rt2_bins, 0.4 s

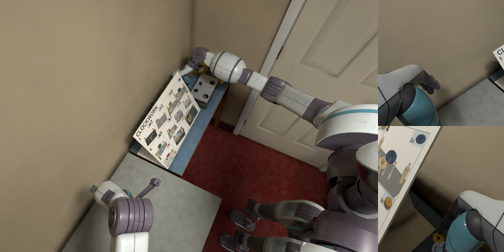R 762 -447 857, -14 29 -95, 88 47 2, 8, tips 22 37 153, 24 75 155, 9 55 80. L 596 249 1149, 0 0 -100, -100 0 0, 119, tips 21 14 152, 30 -130 154, 6 -130 154. Base. Camera 347 257 1897, 21 -43 -88, -88 -47 2

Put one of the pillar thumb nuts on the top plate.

0 84 126 166 129 127 134 255 128 130 128 128 126 127 128 128 129 128 128 128 128 128 128 0 128 128 128 128 128 128 128 128 128 128 128 128
